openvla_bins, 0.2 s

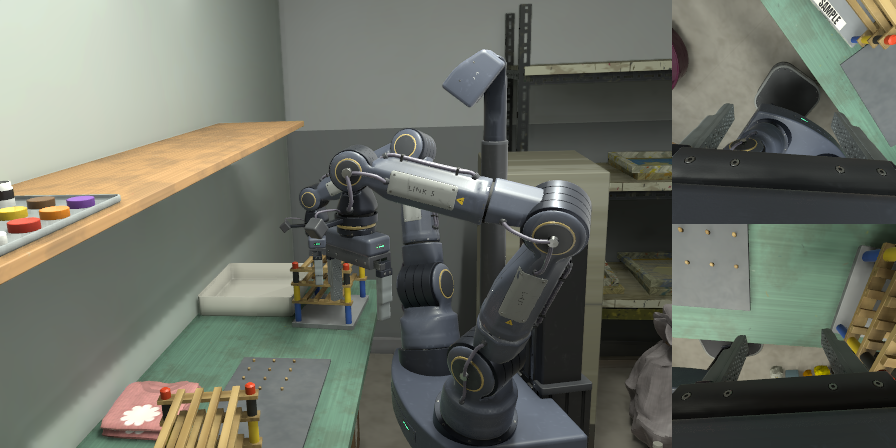R -47 143 1810, 5 97 24, -3 -24 97, 82. L 38 129 1070, 4 97 24, -62 -17 77, 110. Base. Camera 793, -4 -97 -24

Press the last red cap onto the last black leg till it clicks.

114 140 105 130 128 129 255 127 129 127 128 128 128 255 128 128 128
